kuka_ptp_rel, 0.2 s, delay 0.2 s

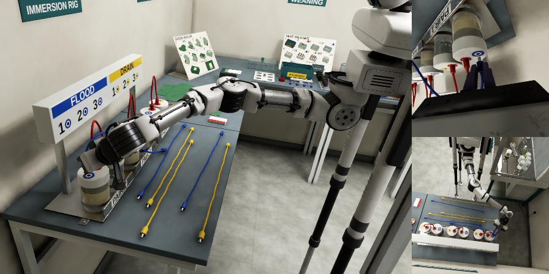R joints -12 96 -101 55 54 -87 94, 911 351 175, 67 -32 -67, 42 91 -1, 14. Torso joints 688. Camera 484 960 668, 16 -86 -48, -97 -22 8

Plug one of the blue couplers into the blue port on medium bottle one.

PTP_REL {A1 -0.04, A2 -0.69, A3 -0.14, A4 -0.07, A5 -0.48, A6 0.33, A7 0.37}
GRIP(0.0)
